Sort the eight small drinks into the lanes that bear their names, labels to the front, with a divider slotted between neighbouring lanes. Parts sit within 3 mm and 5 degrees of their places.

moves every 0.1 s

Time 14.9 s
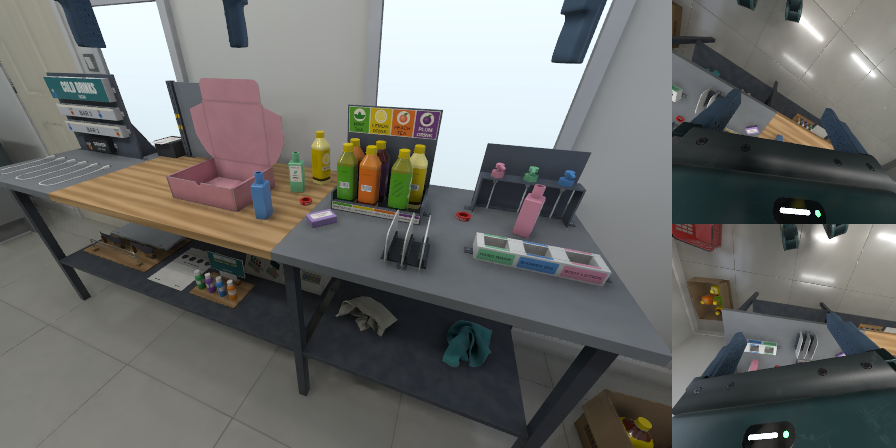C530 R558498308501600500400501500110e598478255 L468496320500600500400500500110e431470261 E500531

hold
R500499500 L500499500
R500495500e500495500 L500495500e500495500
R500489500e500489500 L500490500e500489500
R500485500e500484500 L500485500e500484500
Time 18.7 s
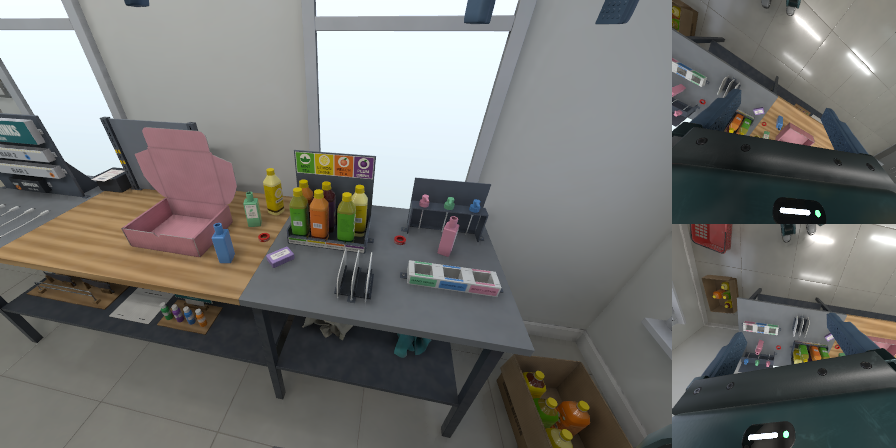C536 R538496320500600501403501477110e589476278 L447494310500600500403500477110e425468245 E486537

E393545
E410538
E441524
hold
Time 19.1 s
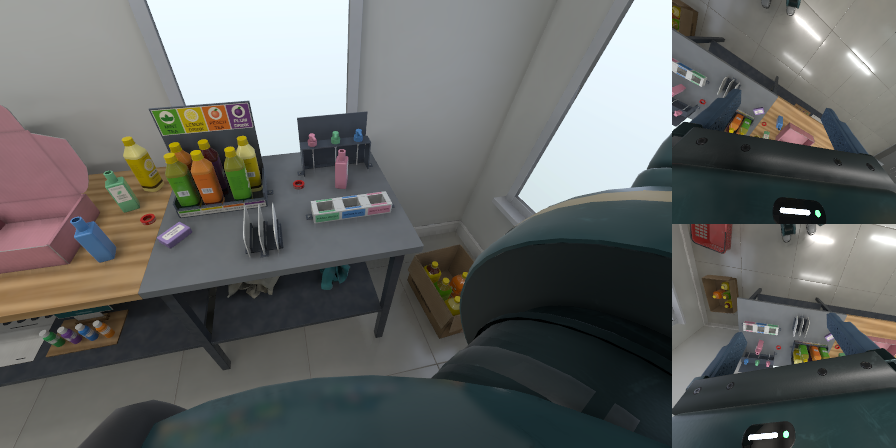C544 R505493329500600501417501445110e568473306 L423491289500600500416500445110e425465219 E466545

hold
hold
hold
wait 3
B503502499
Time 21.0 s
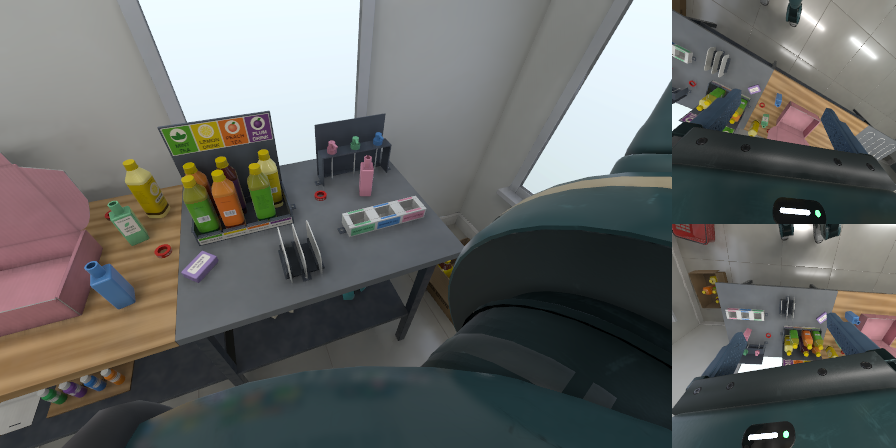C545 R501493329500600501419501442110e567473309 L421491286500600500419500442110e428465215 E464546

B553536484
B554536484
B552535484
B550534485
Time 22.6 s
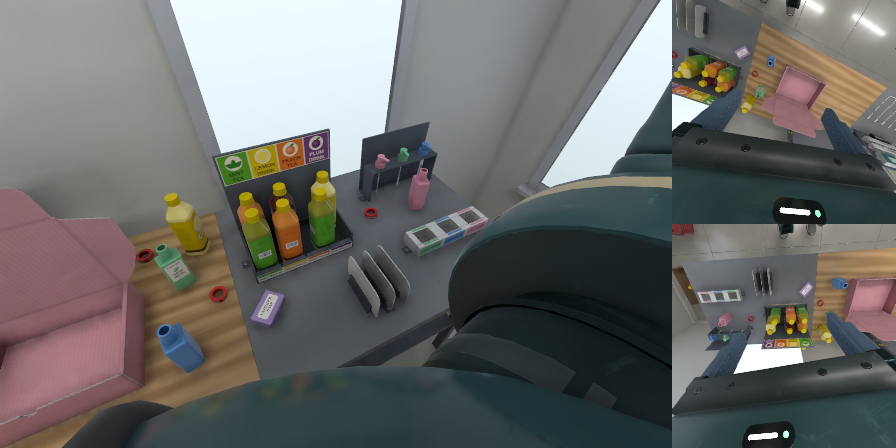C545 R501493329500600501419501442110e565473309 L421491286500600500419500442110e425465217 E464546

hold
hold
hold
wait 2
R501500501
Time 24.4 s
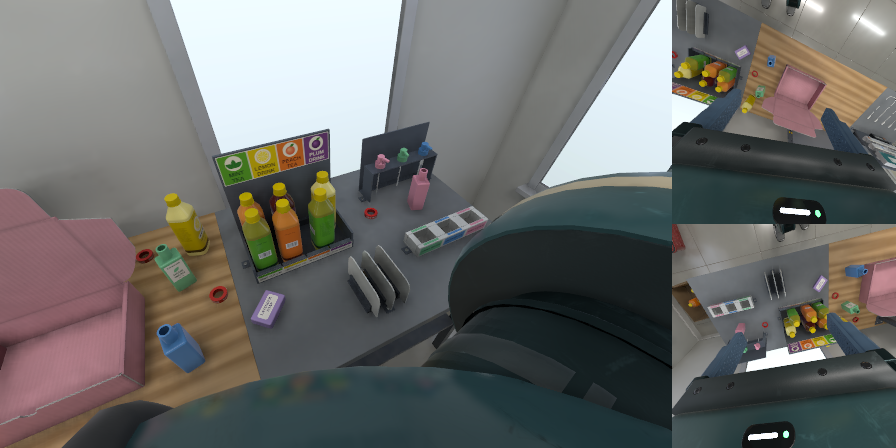C545 R534506343489599496411488455110e593487305 L421491286500600500418500442110e425465217 E464546

R532538508493499505500e529533500
R526543505492498506500e527537502
R518547502492496506500e523539504
R511549501493495506500e518541507
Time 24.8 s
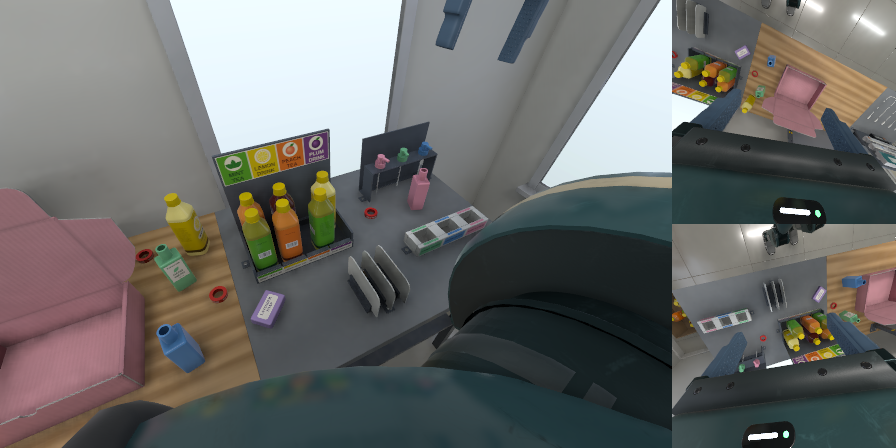C545 R546525346480597484415474454110e605503306 L421491286500600500419500442110e425465217 E464546

R506547506494499505500e514541508
R503543513496506503500
R499543518498510502500e505535509
R494542518499510501500e500535513
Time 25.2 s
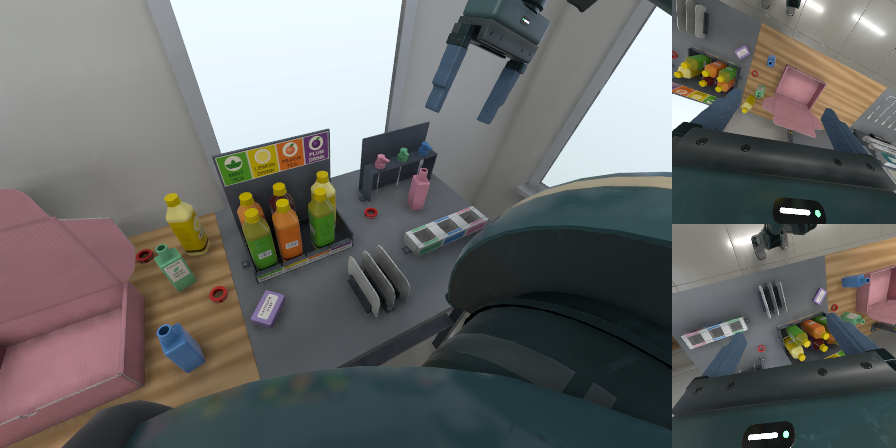C545 R547543349473594479415466459110e609520310 L421491286500600500419500442110e425465217 E464546

R488541517499509499500e496532515
R482540516500507498500e493528517
R477537513501504498500e489526518
R471535511502503498500e485525520
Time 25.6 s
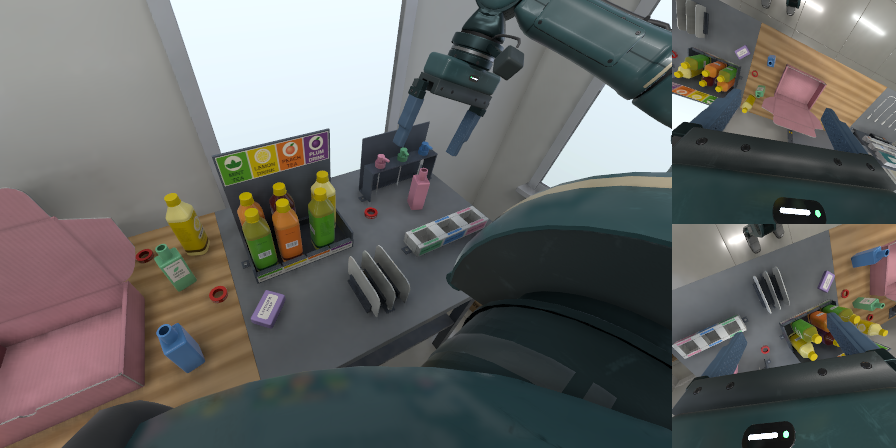C545 R541561357471594481411467470110e606533317 L421491286500600500419500442110e425465217 E464546

R469531510503502497500e482519520 Le499499499
R467526509504500497500e481513521
R464523508506499496500e478509522
R465520507506499495500e477504521
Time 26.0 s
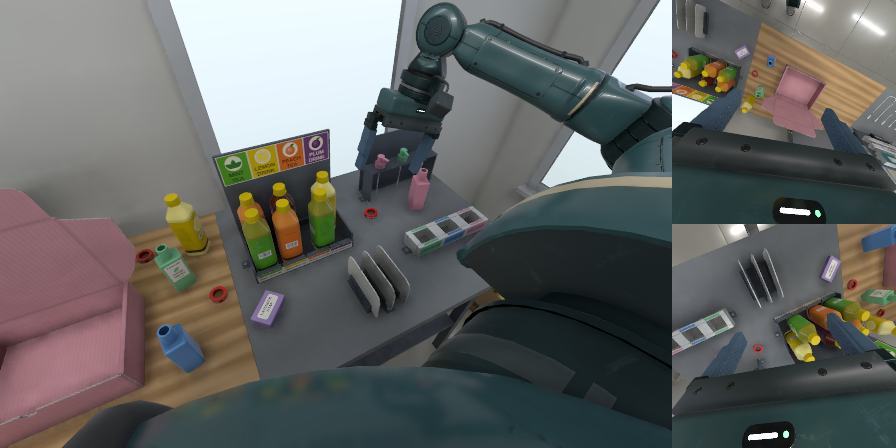C545 R525575362476596487409473470110e597541327 L421491286500600500419500442110e425465217 E464546

R468515506507498496500e478502518
R470511505508497496500e479500516
R472509504509497496500e479496515
R474507504509498496500e481493513
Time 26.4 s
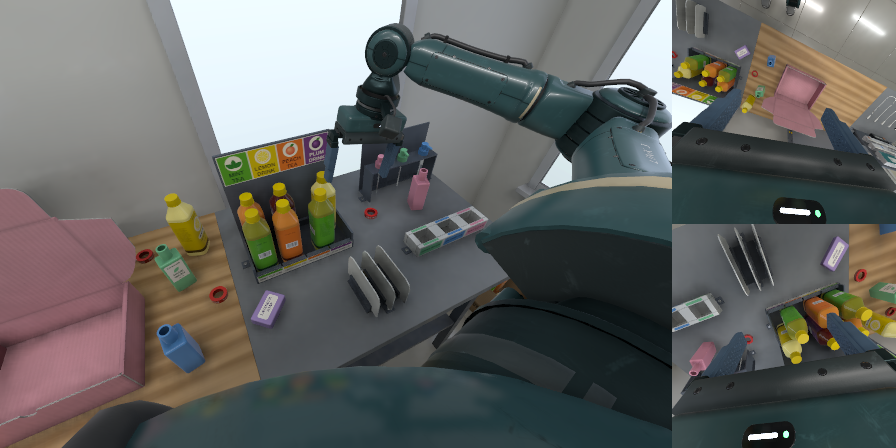C545 R512580365483599498408484464110e587540334 L421491286500600500419500442110e425465217 E464546

R477505504509498497500e482494511
R480502504508497497500e483493510
R483501504508497497500e486493508
R486500504507498498500e487493507
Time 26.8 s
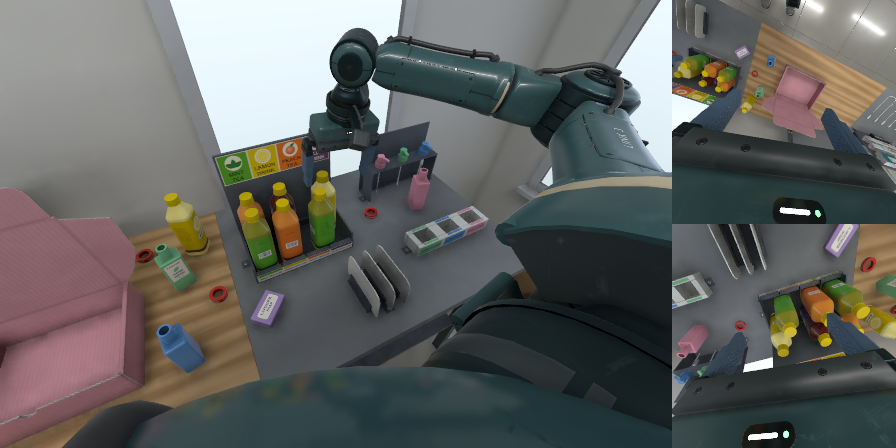C545 R502581367488599510409494459110e580537339 L421491286500600500418500442110e425465217 E464546

R488500503506499498500e489493504
R491500503505499498500e492493503
R493500502504499499500e495494502
R496499501503499499500
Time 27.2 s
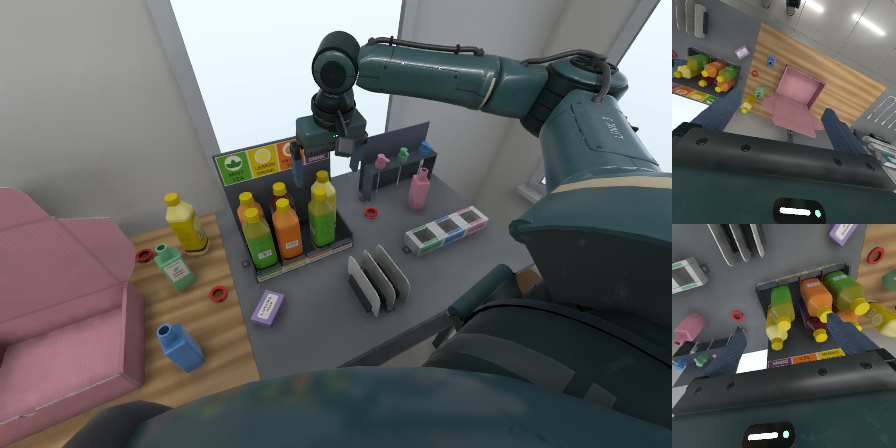C545 R498581368491598517410499457110e576534341 L421491286500600500419500442110e425465217 E464546

hold
R500500500
hold
hold
R499506505500498500460 L493500494
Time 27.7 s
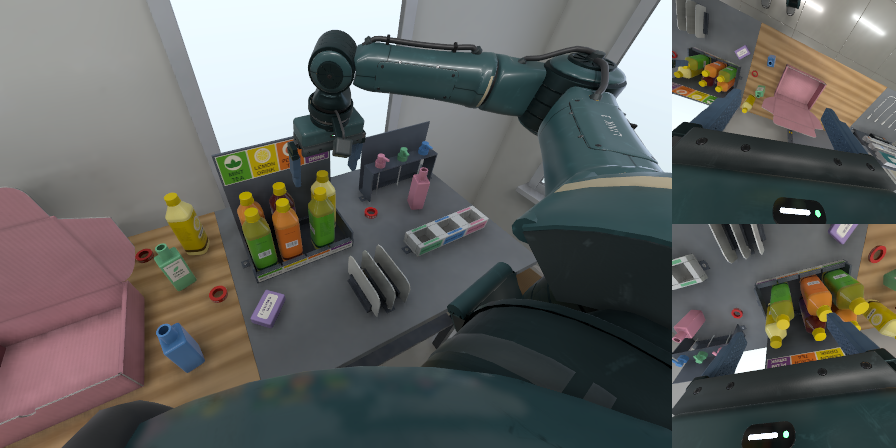C545 R498581368491598519410500457110e575533341 L421490286500600500419500442110e425465217 E464546

R497513511500495500460 L485500488e482504489
R495521517500491500460 L475500479e469510484
R493527523500488501460 L466501473e463516480
R493530525500487501461 L460501468
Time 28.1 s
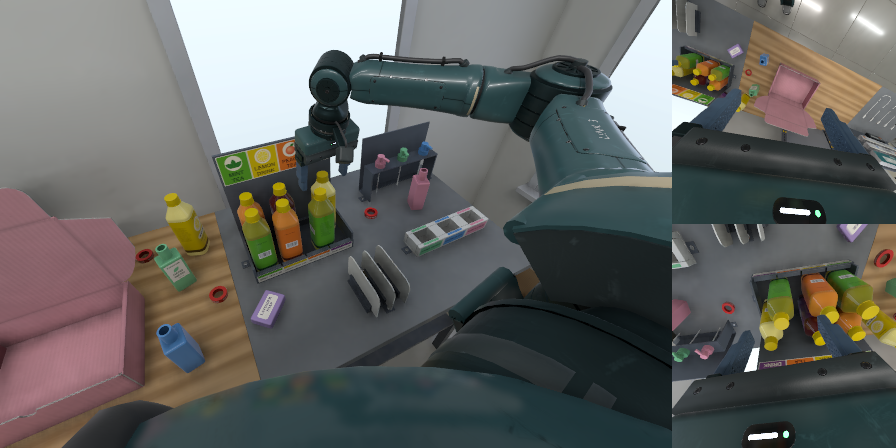C545 R496590375489598517416500446082e573536342 L411491278500600500418500442110e413469210 E464546

R494529524500488500500 L457500465e484508472
R496522517500491500500 L457500463e497502472
R498513510500494500500 L458499464e502500475
R499506505 L460499466e503499480
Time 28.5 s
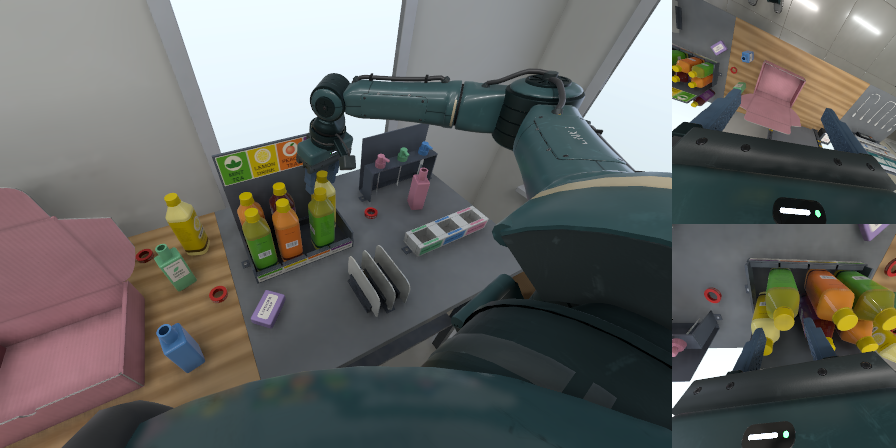C545 R494600383486598515425500434052e569540343 L392491262501600501418501442110e409472198 E464546

R499501502 L466500472e501500485
L480501484e500501492
Le500501498
hold
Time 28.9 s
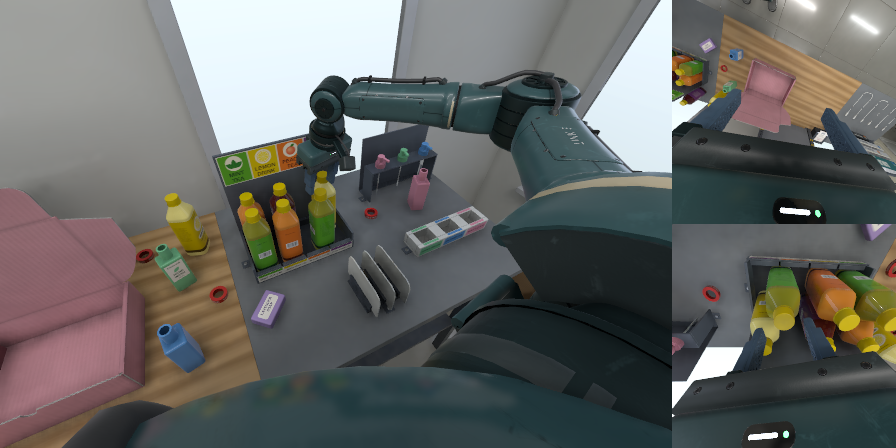C545 R494600384486598515425500434052e569540344 L382491254501600501418501442110e409472194 E464546

L501500501
hold
hold
R500508500
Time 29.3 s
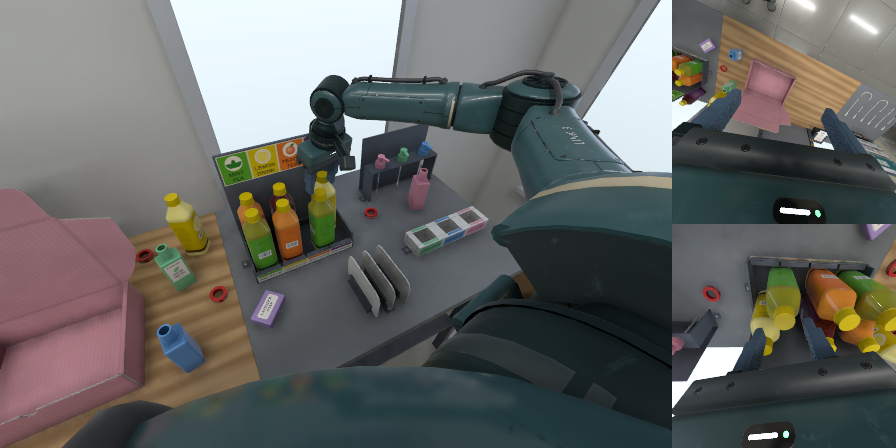C545 R494600384486598515425500434052e569540343 L382491254500600500418501442110e409472194 E464546

R500515500501500500500
R499518499
R499516499
R499509500
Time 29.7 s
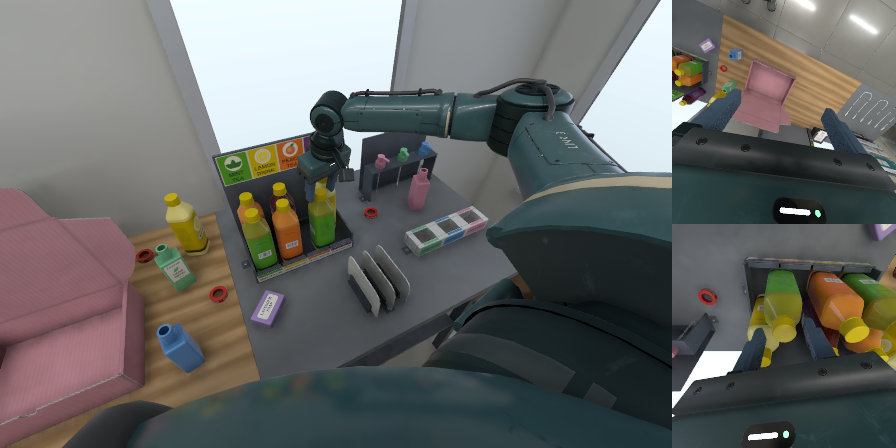C545 R493607383486598516425500434052e568543343 L382491255500600500418500442110e409472194 E464546

R500503500
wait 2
R500500500500500500460
R500500500500500500460
R500500500500500500460
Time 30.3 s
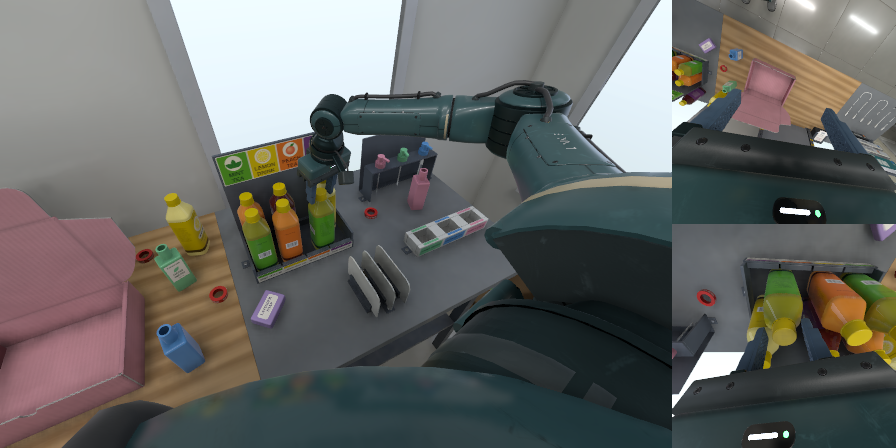C545 R493608383486598516425500434046e568543343 L382491255500600500418500442110e409472194 E464546

R500500500500500500460
R500500500500500500467
hold
R500495500
R500487500
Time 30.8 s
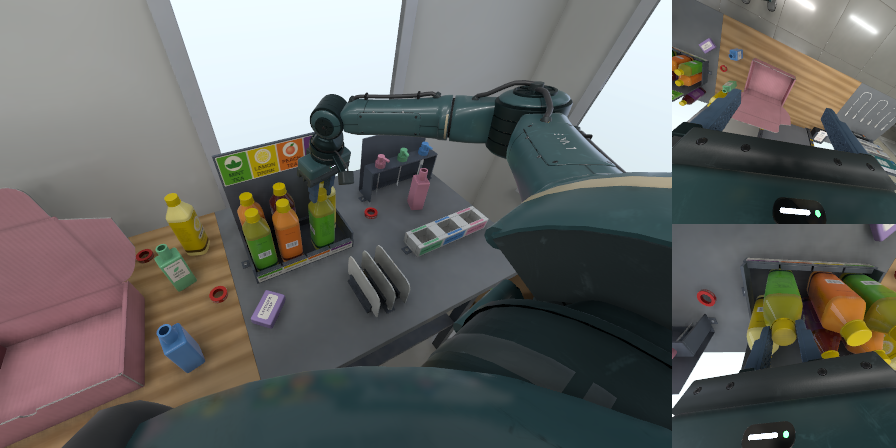C545 R493607383487598516425500434032e568543343 L382491255500600500418500442110e409472194 E464546

R500476500
R500468498501501501500
R500468491501504501500
R501478481500508500500
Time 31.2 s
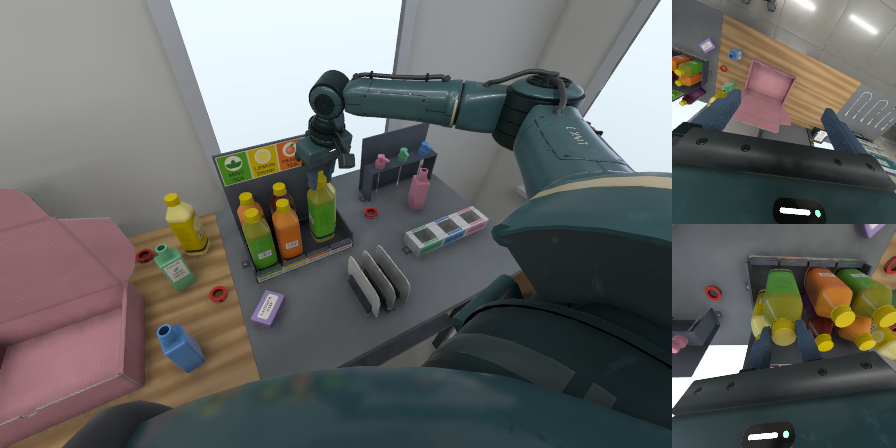C545 R494598383486598517424500435032e570539343 L382491255500600500418500442110e409472194 E464546

R502490468500512500500
R503501456500517500500e509497497
R503507448500521500500e506498498
R504509443499524500500
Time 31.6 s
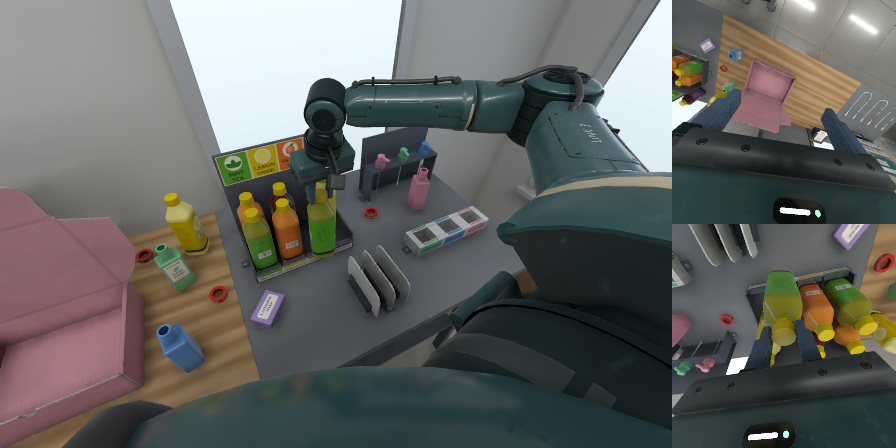C545 R494596364491598520410501457032e573538342 L382491255500600500418500442110e409472194 E464546

R504510441499525501500
R504510442499524500500
R504509446499522500500
R503508454500519500500
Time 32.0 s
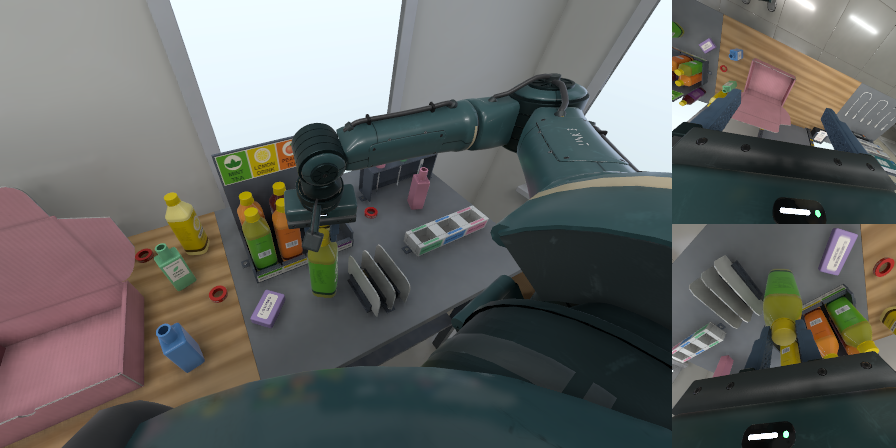C545 R496600339498598521400500491032e570541343 L382491255500600500418500442110e409472195 E464546

R502506465500515500500
R502503477499510500500
R501501487499505500500
R500499495500502500500
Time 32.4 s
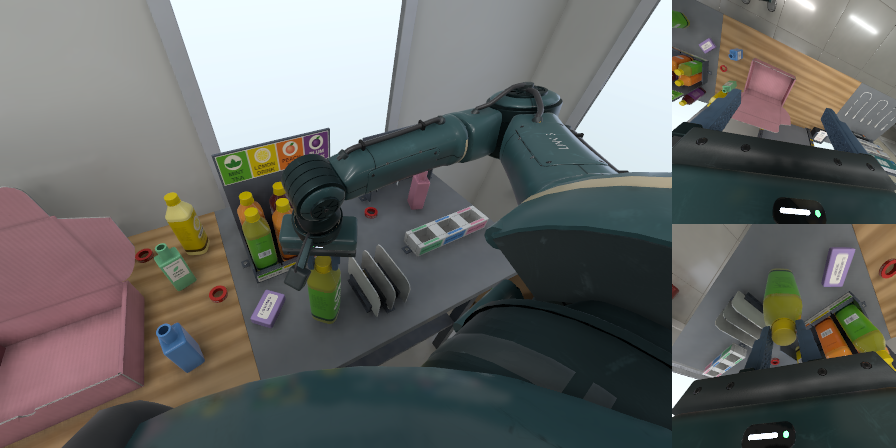C545 R497603328502598521400500507032e565543344 L382491255500600500418500442110e409472194 E464546

hold
hold
R501504499
R502510499
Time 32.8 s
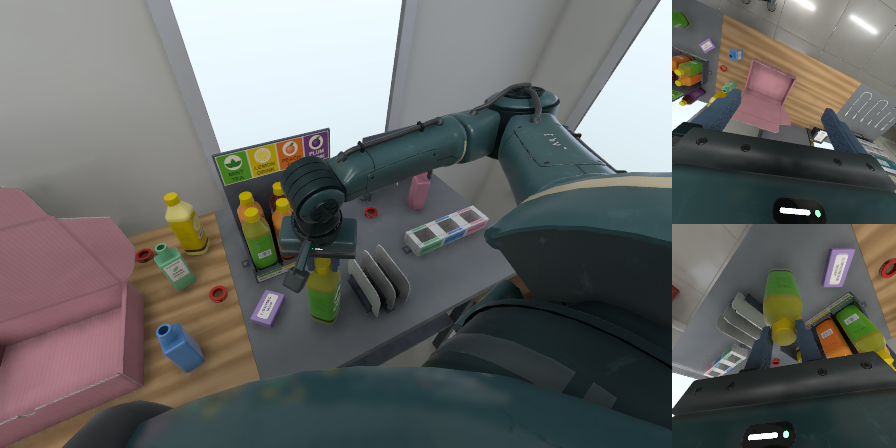C545 R497603328502598521400500508032e565544344 L382491255500600500418500442110e409472194 E464546

R502512499
R501510499
R500507499501500500500e498501500
R499505500e500499501
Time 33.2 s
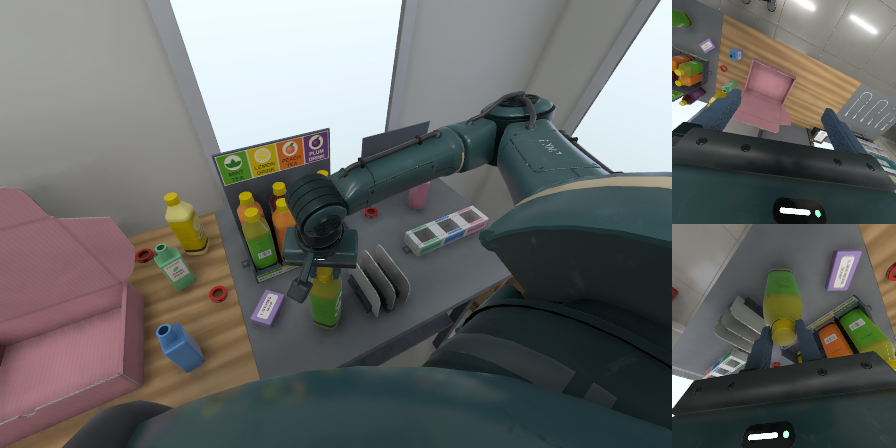C545 R497608327502598521400500508032e565546344 L382491255500600500418500442110e409472194 E464546

L500500499
R500500499
hold
hold
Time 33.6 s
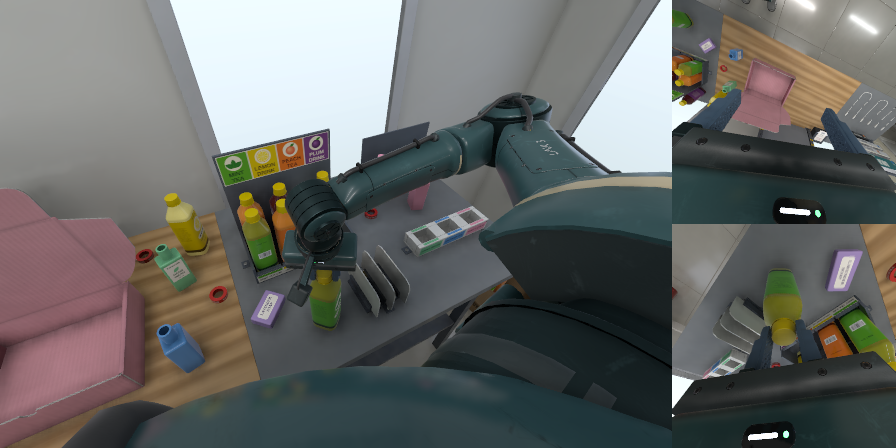C545 R497610327502598522400500507032e565547344 L382491254500600500418500442110e409472194 E464546

R500501500500500500520
hold
hold
hold
